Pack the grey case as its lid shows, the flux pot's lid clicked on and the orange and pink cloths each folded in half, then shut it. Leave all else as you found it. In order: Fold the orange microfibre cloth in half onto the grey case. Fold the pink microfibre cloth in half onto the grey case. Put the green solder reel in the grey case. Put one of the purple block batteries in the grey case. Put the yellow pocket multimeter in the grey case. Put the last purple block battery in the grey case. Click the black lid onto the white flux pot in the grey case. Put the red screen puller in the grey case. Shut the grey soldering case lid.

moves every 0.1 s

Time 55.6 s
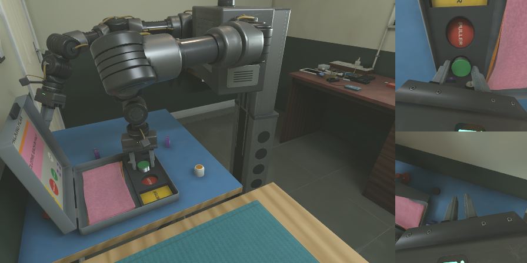C529 R365601433474587457415500552016e419530512 L456629413500600500403500477051e470529363

L501494500
L501483500
L503472508500501500484
L507465521500503500500
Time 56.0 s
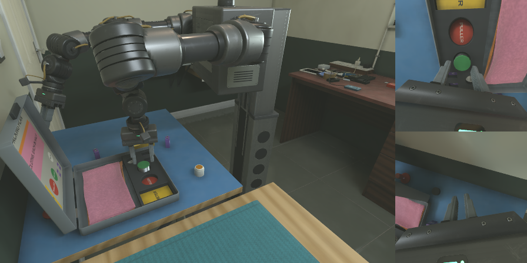C529 R365601433474587457415500552016e419530512 L457624413500600501403500477048e470525362

L514468536500506500500
L519476547500507500500
L522485553500508500500e469486553
L523488556500508500500e468487561
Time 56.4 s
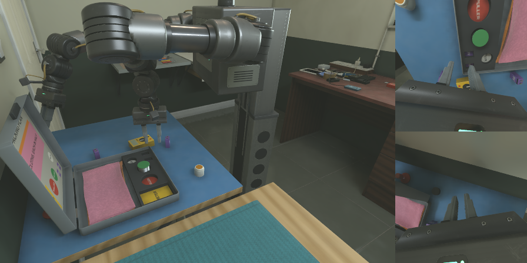C529 R365601433474587457415500552016e419530512 L463614430500600500401500485035e461517376

L522488556500509500500e472489566
L523488557500509499500
L520494547500507499500
L512503530
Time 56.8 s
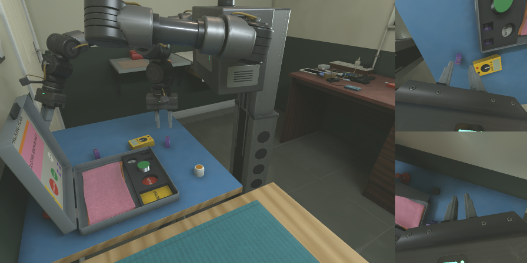C529 R365601433474587457415500552016e419530512 L471610451500600500400500496035e451514400

L506508513500502500500
L501506503
L500502500
hold
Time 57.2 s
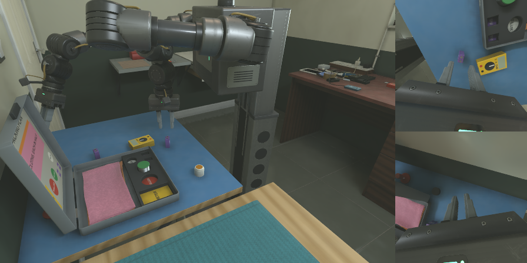C529 R365601433474587457415500552016e419530512 L472612454500600500400500498035e450516405

hold
L500511500
L500522498
L501532498
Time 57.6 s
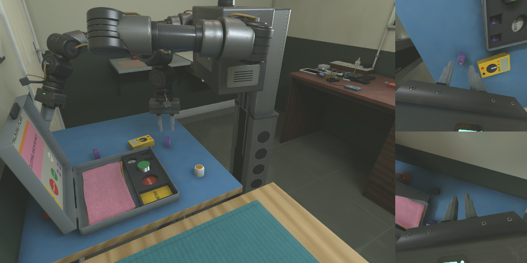C529 R365601433474587457415500552016e419530512 L472617454500600500400500498035e449520405

L500532498500499500500
L501526499
L500517500
L501509500
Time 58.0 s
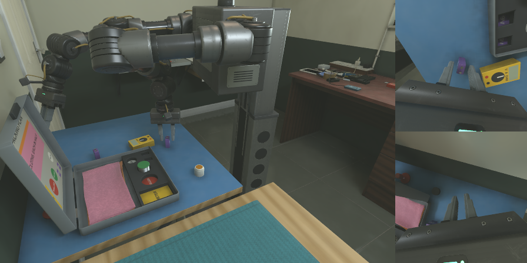C529 R365601433474587457415500552016e419530512 L472627454500600500400500497035e449530405

hold
hold
hold
L500500500500500500465
hold
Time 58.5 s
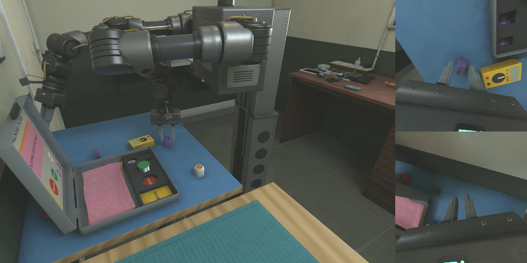C529 R365601433474587457415500552016e419530512 L472627453500600500400500497028e449531405

hold
hold
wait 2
L500494500
L500483500
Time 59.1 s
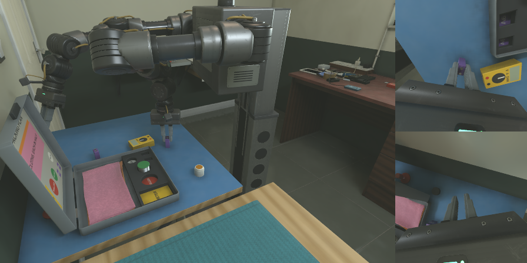C529 R365601433474587457415500552016e419530512 L472627453500600500400500497016e449531405

L499468499500502500500
L497457496500506500500e503455491
L495459491500511500500e507457486
L493472486500516500500e508470478
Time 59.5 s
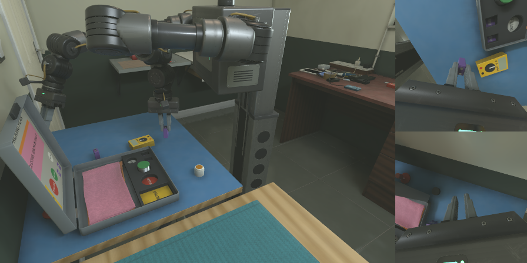C529 R365601433474587457415500552016e419530512 L471613452499600500400499504016e450517402

L493487483500520499500e508487475
L491495482500521500500e507495475
L491498482500522500500e508498478
L491499483500521500500
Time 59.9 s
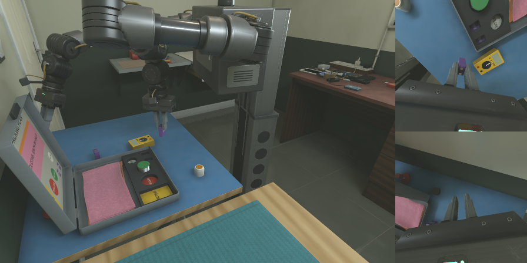C529 R365601433474587457415500552016e419530512 L468609445500600500405500531016e454513393

L491500483500521500500
L491500482500521500500
L491500482500521500500
L491500482500521501500
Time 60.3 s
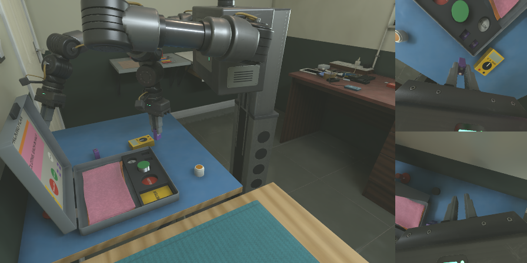C529 R365601433474587457415500552016e419530512 L465609438500600501417500556016e457514384

L491500482500521501500
L492500482499521500500
L492501482499521500500
L491502483500522500500
